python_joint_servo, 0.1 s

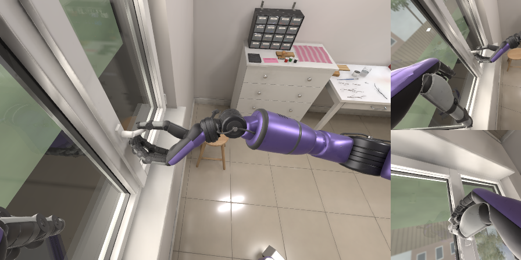R joints 60 3 -52 62 -106 33 11, 1048 192 1314, 79 57 20, -24 60 -76, 23, tips 26 56 218, 36 105 219, 7 105 219, -22 107 213, -48 110 191. L joints 94 61 -57 114 77 -98 47, 694 441 1537, 0 0 -100, -100 0 0, 168, tips 26 18 216, 37 -182 218, 7 -183 219, -22 -184 213, -49 -181 180. Torso joints 715. Camera 609 293 1850, 47 -39 -79, -63 -77 0
right.servo_j([1.053, 0.047, -0.916, 1.075, -1.851, 0.574, 0.188])
right.gripper.move(0.023)
right.move_thumb(0.026, 0.056, 0.218)
right.move_index(0.036, 0.105, 0.219)
right.move_middle(0.007, 0.105, 0.219)
right.move_ring(-0.022, 0.107, 0.213)
right.move_little(-0.048, 0.110, 0.191)
left.servo_j([1.639, 1.071, -0.997, 1.986, 1.336, -1.718, 0.818])
left.gripper.move(0.168)
left.move_thumb(0.026, 0.018, 0.216)
left.move_index(0.037, -0.182, 0.218)
left.move_middle(0.007, -0.183, 0.219)
left.move_ring(-0.022, -0.184, 0.213)
left.move_little(-0.049, -0.181, 0.180)
torso.move(0.715)

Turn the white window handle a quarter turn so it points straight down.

right.servo_j([1.006, 0.021, -0.884, 1.075, -1.773, 0.566, 0.210])
right.gripper.move(0.004)
right.move_thumb(0.027, 0.096, 0.203)
right.move_index(0.037, 0.106, 0.219)
right.move_middle(0.007, 0.106, 0.219)
left.servo_j([1.638, 1.075, -0.996, 1.985, 1.338, -1.716, 0.814])
